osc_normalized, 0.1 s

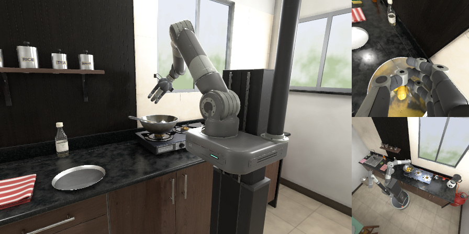R -7 -689 1191, 47 -45 -76, -55 -82 14, 0, tips 0 -4 171, 30 -1 172, 0 12 177, -30 -1 172. Base. Camera 585 495 1346, -54 -81 -21, -83 55 1

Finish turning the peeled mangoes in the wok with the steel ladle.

[0.011, -0.012, -0.024, -0.028, -0.039, 0.034, 1.00, 0.000, -0.065, 0.046, 0.000, 0.026, 0.018, 0.000, 0.035, 0.020, 0.000, 0.027, 0.018, 0.000, 0.000, 0.000]
